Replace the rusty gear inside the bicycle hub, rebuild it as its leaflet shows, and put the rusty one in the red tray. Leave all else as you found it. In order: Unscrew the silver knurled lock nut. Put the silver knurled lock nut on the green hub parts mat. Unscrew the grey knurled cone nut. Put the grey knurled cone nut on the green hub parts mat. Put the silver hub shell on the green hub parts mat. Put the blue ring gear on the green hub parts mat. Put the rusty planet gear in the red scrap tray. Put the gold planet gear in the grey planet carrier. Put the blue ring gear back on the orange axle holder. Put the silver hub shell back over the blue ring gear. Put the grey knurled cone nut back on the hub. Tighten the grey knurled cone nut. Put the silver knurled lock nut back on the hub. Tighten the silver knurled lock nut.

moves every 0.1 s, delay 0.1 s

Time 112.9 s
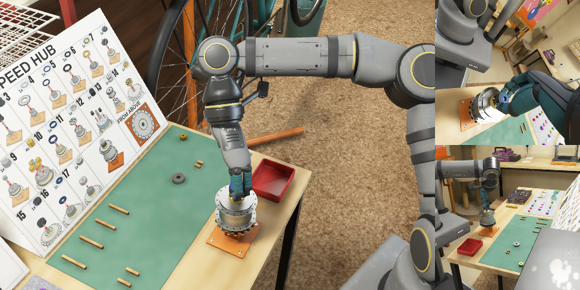C543 R512651386500600500520500402019t512524604i520555605m505555605e582607403

R500489501t501510497
R500486504500502500500t501509498
R498489510500504500500i499495499m500495499
R495497522500508500500m500496499
R492507533500511500500
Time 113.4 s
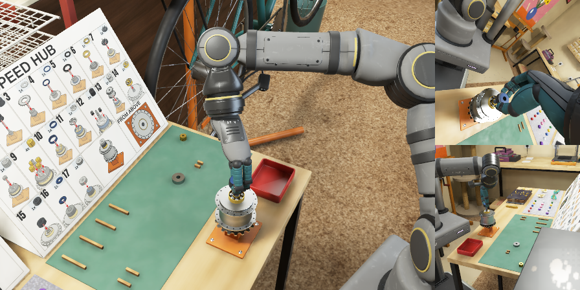C543 R512647388500600500517500402019t512523604i520555605m505555605e581607403

R490518544500515500500
R489525549500518500500t500509498
R488531552500520500500
R488534551500520500500t501510497m500495498
R488537550501520500500t501512497i499494498m500494498
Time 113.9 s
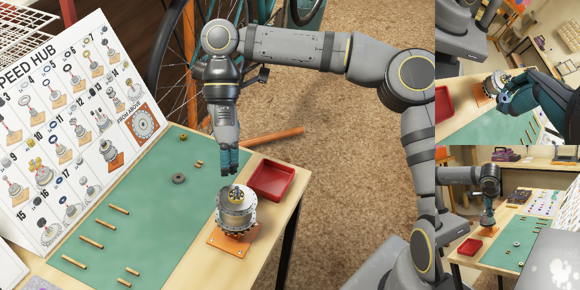C543 R508655406500600499495499400019t511523605i520555605m505556605e579614408

R489540547501520500500
R490543542501520500500
R492543536501519501500
R494539526500516501500
R496532517501512501500
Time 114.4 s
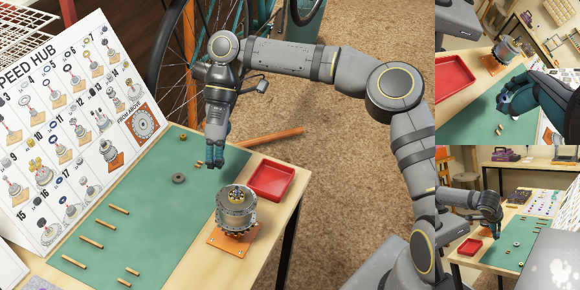C543 R504672423501600500468500405019t512524604i520555605m505555605e578623412

R498522508500507500500
R499514503t501508498i499496499m500496499
R500508500t500502500i500499500m500499500
Rt500499500i500501500m500501500
Rt500498500i500501500m500501500
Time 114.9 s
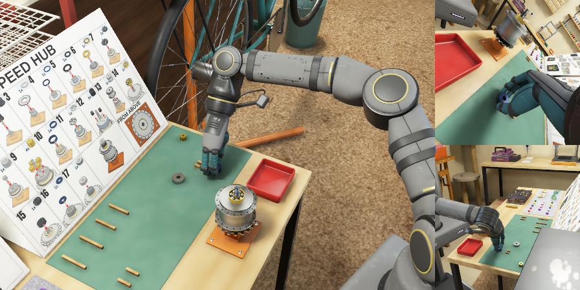C543 R503680426500600499460500408020t511523605i520555605m505556606e578626414

Rt500498500i500502500m500502500
Rt500498500i500503500m500503500
Rt500494500i500507500m500507500
Rt501494500i500505500m500505500
Rt501496500i500504500
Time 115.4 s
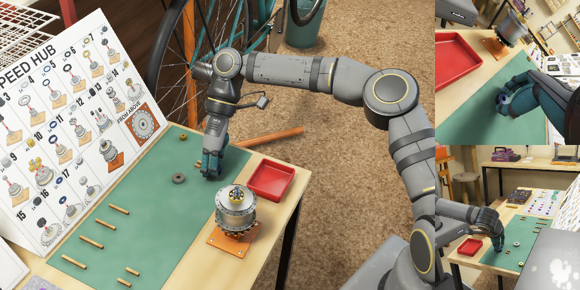C543 R503680426500600500460500408030t511518605i520560605m505561606e578626414

hold
Rt501501500i499500500
R500494501t501495500i500505500m500505500
R500487501t500489500i500511500m500511500e499492496
R501479498500506500500t500484500i500516500m500516500
R502474494500514500500t500482500i500518500m500518500
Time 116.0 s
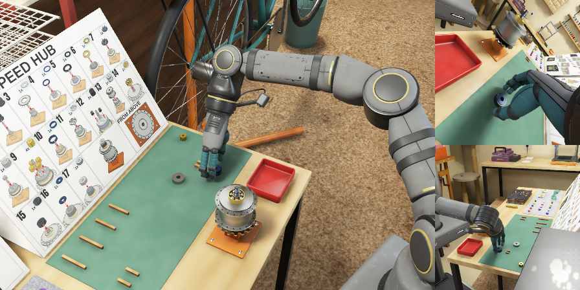C543 R503677426500600500459500409053t512507605i520572606m505572606e578624413

R503473490500521500500t500482498i500514499m500518499
R504474486500525500500i500508499m500512499
R505476482500526500500i500506499
R506478479500527500500
R506479477500527500500
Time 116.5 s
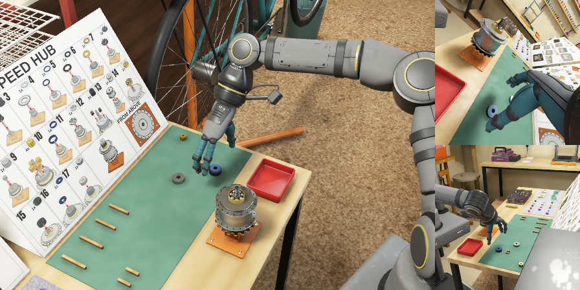C543 R504667420500600500432500427081t512490603i520589604m505590605e590612408

R506481477500527501500
R506482476500526501500
R506483475499526500500
R506484474499526500500
R506485474499527500500e513467451
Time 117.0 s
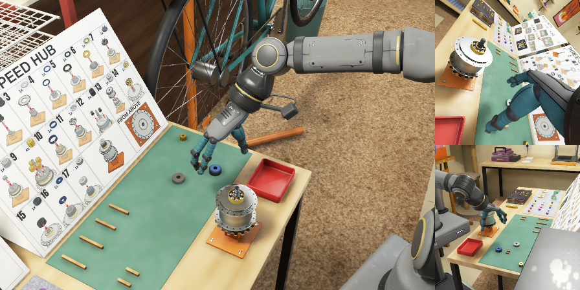C543 R506660411500600500411500454081t512489603i520589604m505590605e598600397

R507487474500527500500
R507488474500526500500
R507490473500526500500
R506491473499526500500
R507492472499527500500
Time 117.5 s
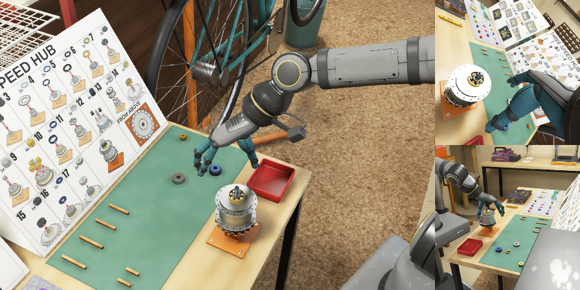C543 R509655400499600501400500490081t512489603i520589604m505590605e603588376

R507493472499526500500
R507496472500526499500
R507499472500526500500
R505507477500523500500
R504516484500518500500
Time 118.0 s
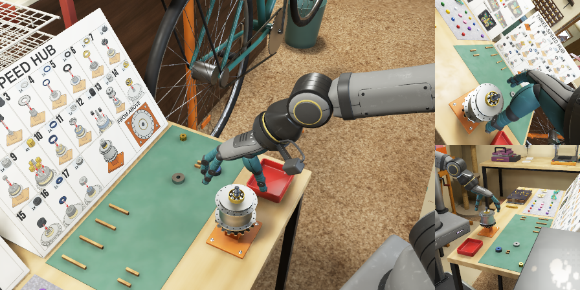C543 R512653388500600500405500531081t512489603i520589604m505590605e610586359

R502521492499511500500
R501522497499506500500t500504501i500499500m500498500
R500516499t500510501i500495501m500494500
R499510501i500494501
Rt500507501i500493501m500494501
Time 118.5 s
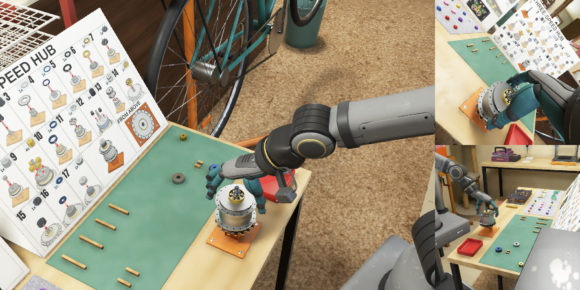C543 R512661386500600500409500540075t513497604i520585605m505585605e607585356

Rt500506500i500494500m500494500
Rt500501500i500495500m500495500
Ri500498500m500496500
Ri500501500m500495500
Ri500502500m500495500
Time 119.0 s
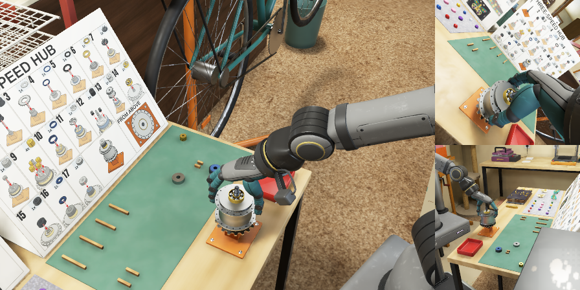C543 R512661386500600500409500540068t513499604i520580605m505579605e607585356

Rm500495500
Rt500503501i500499500m500499500
Rt500509501i500496501m500498500
Rt500515501i500493501m500496500
Rt501517500i499492501m500494499
Rm500493499
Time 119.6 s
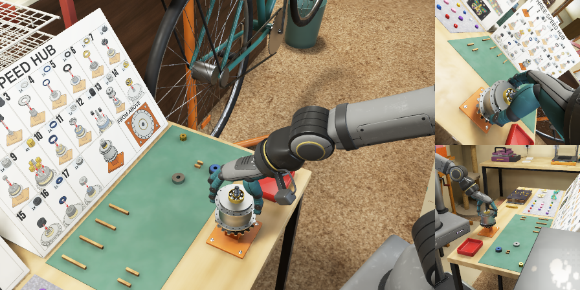C543 R512661386500600500408500540063t512501605i520579606m505575605e607585356

R500498500
R500494500t501514500
R500489500
R500480501
R500473501
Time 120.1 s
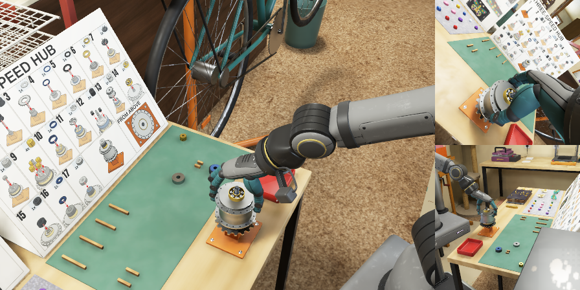C543 R512659386500600500409500540063t513502604i520579606m505575605e608585356

R499466501
R500463501
R500462501e509503504
R500463501
R500470501
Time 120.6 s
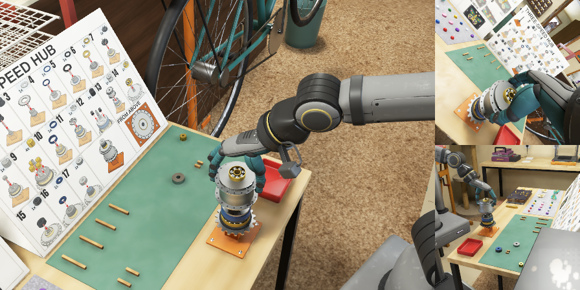C543 R512644386500600500408500540062t513502604i520579606m505574605e612587357

R500478501
R500487500
hold
hold
hold
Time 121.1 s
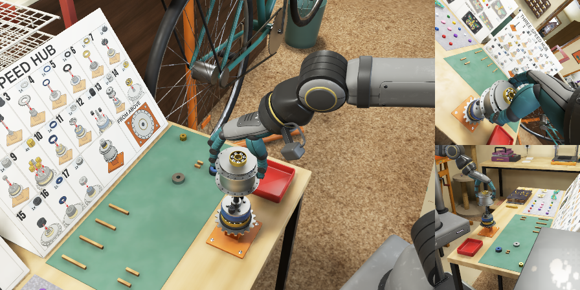C543 R512639386500600500409500540062t513502604i520579606m505574605e613587357

hold
hold
hold
R499500502
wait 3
R495498503
R489497506
R478498512
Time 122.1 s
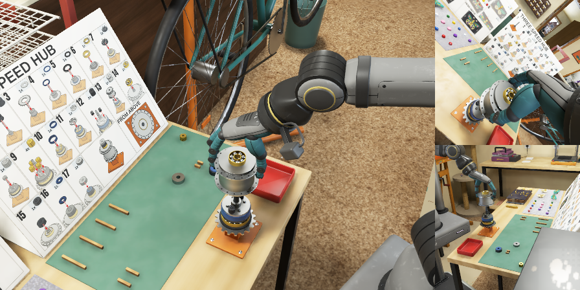C543 R512639386500600500408500540062t513502604i520579606m505574605e611586357

R469501516499500500500t499514500i500493501
R462510520
R458521521499500501500
R460532521499500501500
R463540520499500502500
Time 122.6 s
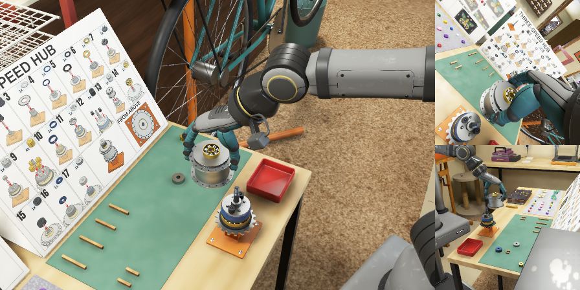C543 R498642393500600498408501540062t511502604i520579606m505575605e594583358

R469547517
R474551515499500502500t502513500m500494500
R481552512
R486551509499500501500
R492544506499500501500
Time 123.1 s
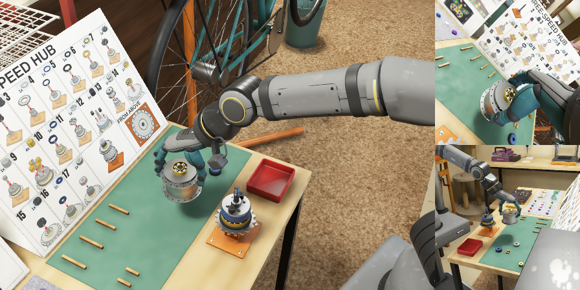C543 R486661399499600497408500540063t512502604i521580606m505575605e575586358

R496536504
R499524502
R500515501t500510501i499495501m500496500
Rt500503500i500498500m500498500
R500504501t500499500i500501500m500501500
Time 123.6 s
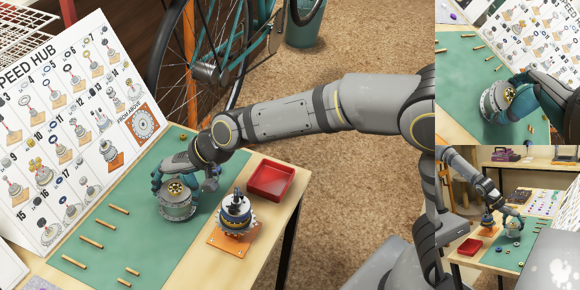C543 R485674400498600496408500540063t512502604i520580606m505575605e569588359

Rt500499500i500501500m500501500
Rt500499500i500502500m500502500
Rt500499500i500502500m500503500
Rt500494500i500505500m500507500
R501500500t500488498i500506499m500513500
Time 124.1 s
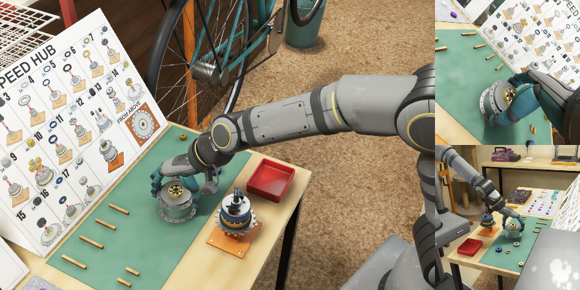C543 R485674400498600496408500540071t512498604i521584605m505579605e569588359

Rt500490499m500511500
Rt500495499i499503499
hold
hold
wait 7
R501491501
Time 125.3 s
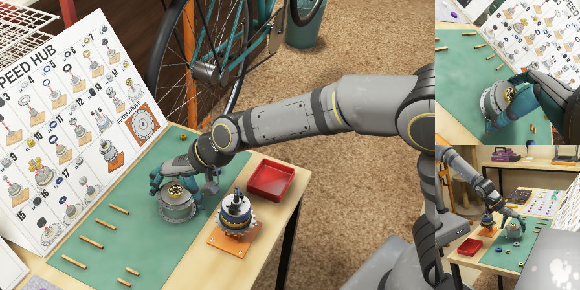C543 R485674400498600496408500540081t512489603i520589604m505590605e569588359

R501481500
R502465499
R505454498t500508502i500494501m500497500
R515446494t500510502i500492501m500492500
R527444489501501499500i500493501m500489500
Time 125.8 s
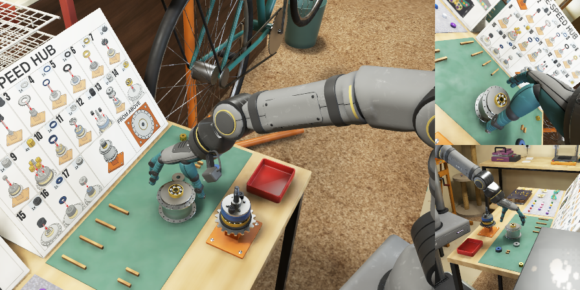C543 R486661399498600496408499540079t512494604i520584605m505587605e576585358

R540448482t500506500i500495500m500495500
R548456478502500499500i500497500m500496500
R551470476502500499500t500503500i500497500m500499500
R550487477502500498500t500501500m500498500e562508502
R542511481t500499500
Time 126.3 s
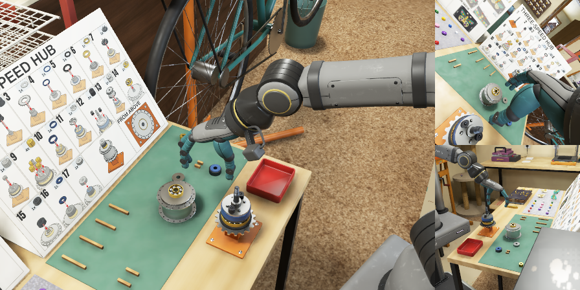C543 R502645391498600498408499540066t512501605i520579605m505580605e598584358

R531530486501500498500t500499500
R519543492
R509544495
R503537499500500499500
R501527500t500502500i500497500m500497500
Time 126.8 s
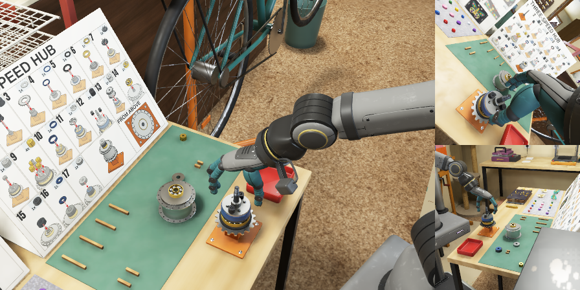C543 R512659386500600500409500540066t513500605i520578605m505579605e608586357

R500515501t500504500i500495500m500495500
R500508501t500504500
R500503501t500504500i500495500m500495500
Rt500504500i500495500m500495500
Rt500504500i500495500m500495500
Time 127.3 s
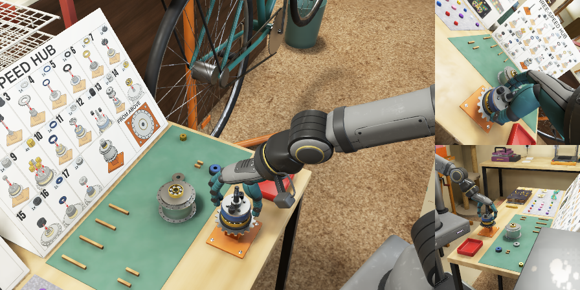C543 R512663386500600500408500540055t513505605i520572605m505572605e606585357

Rt500504500i500495500m500495500
Rt500504500i500501500m500495500
Rt500499500m500495500
Rt500503500i500498500m500499500
Rt501509500i500494500m500496499
Rt501517498i500491499m500493498
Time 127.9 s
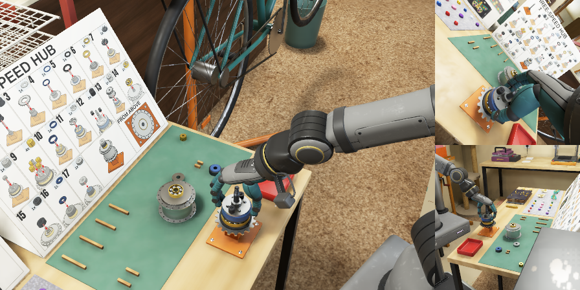C543 R512663386500600500408500540050t513506605i520570605m505568606e606585357

Rt501517498i500492499m500492498
R500497501t501518498i499491499m500491498
R500493501
R500484501
R500475500
R500467500
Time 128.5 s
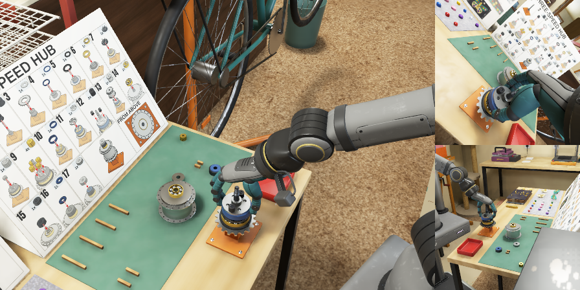C543 R512662386500600500409500540047t513508605i520568605m505567605e607585357

R500462500
R500463501
R500468501
R500478501
hold
